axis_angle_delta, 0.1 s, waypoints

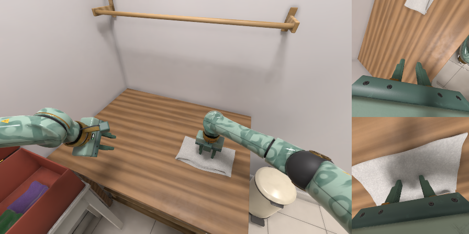R 544 -145 49, -1 -1 -100, -39 -92 1, 46. L 478 232 221, 45 -27 -85, -88 5 -48, 30. Base. Head 0 43. Camera 154 0 648, 73 0 -68, 0 -100 0

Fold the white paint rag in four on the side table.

right position: 0.0 0.0 -0.4; rotation: 0.11 -0.99 -0.08 0.2
left position: 0.0 0.0 0.0; rotation: -0.13 0.99 -0.09 0.7
base: 0.0 0.0 0.0
head: -0.2 0.0
